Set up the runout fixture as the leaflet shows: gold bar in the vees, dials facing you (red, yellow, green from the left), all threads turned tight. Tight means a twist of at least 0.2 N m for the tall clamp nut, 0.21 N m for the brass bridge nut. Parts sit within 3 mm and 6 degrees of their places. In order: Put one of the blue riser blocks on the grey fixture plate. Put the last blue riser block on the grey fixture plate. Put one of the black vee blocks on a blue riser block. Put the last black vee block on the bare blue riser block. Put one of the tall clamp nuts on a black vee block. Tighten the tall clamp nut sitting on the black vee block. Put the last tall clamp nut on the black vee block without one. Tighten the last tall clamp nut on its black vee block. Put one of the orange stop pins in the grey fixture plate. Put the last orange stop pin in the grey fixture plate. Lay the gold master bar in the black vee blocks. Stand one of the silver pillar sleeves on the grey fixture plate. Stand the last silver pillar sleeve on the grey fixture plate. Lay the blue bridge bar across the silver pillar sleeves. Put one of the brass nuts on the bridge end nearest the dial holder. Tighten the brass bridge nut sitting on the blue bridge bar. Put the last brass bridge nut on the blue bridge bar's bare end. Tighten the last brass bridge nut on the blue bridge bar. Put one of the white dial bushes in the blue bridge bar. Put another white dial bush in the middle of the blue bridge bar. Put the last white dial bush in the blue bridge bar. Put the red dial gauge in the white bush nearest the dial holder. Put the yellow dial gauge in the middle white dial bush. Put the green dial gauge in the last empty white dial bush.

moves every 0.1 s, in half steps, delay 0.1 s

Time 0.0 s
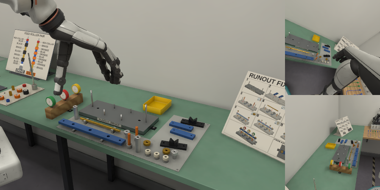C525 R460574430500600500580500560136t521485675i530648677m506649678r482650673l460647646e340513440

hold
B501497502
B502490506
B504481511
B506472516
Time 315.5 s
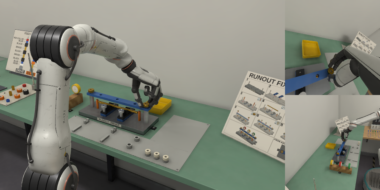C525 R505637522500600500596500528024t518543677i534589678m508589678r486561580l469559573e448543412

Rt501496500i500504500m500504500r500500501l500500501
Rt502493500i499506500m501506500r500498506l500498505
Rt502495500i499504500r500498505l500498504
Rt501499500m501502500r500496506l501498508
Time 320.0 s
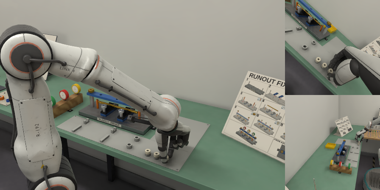C525 R524660456499600500535501594016t521548677i534585678m509585678r486557594l470556584e439539386

Rt500501500i499500500m500499500
Rt500505498i500499499m500499499r500500499l500500499
Rt501509497i499497499m500497498r500500496l501500496
R498496501t501510497i500496499m500496498l501501496
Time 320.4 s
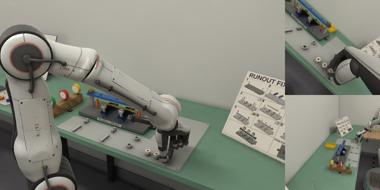C525 R524660456499600500535501594014t521549677i534585678m509584678r486557593l470556584e439539386

R498478501i499495499r500500496l501501496
R497456503m499495498r500500496l501501496
R488436518r500500496
R474422535i499495498r500501496l500501497
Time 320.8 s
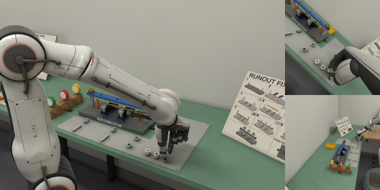C525 R523653457499600500535501594013t522550676i533584678m509584677r486557587l470557578e437539385

R460422554500502500500r500501496l500501497
R450436567500504500500
R443448576501504502500m501498499r499501497l500501497
R442456579501504502500
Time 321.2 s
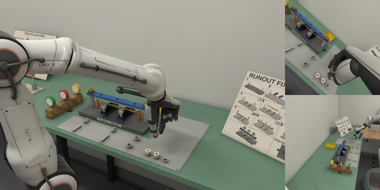C525 R513638469499600499537501593012t521550676i533584678m508582677r486558583l470558575e429540378

R439466582r499502498l500501498
R436472586503504501500
R438480583503504501500
R435484586503504501500r500502499
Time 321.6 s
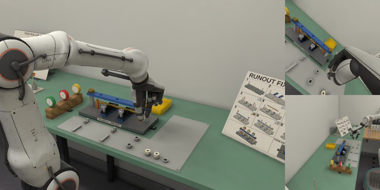C525 R500631487499600498540502592012t521550676i534584678m509583677r486559580l469559572e432540376

R435490586503504501500
R435494586503504501500
R433498587503504501500
R435500586503504501500
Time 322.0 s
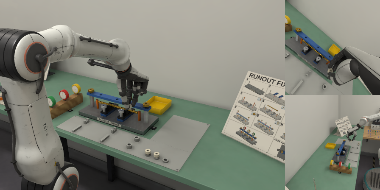C525 R485629506500600498543502590012t521550676i534584678m509583677r486561580l469559572e438539381

R436500586503504503500
R436500586503504503500
R436502586503504501500
R438500583503504501500
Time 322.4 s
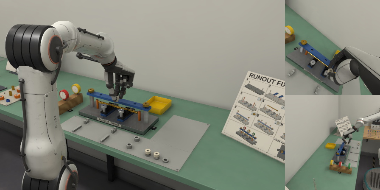C525 R471629526499600498546502589012t521550676i534584678m509583677r486561580l469559572e442539394

R436500584503504501500
R438500583503504501500
R441500577503504501500
R451502564
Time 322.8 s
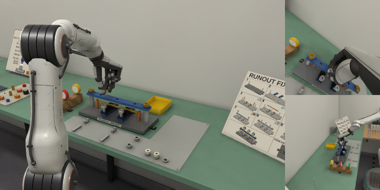C525 R456630545499600498549502587012t521550676i534584678m509583677r486561580l469559572e442542411

R467512545503502501500
R479520528
R493514509
hold
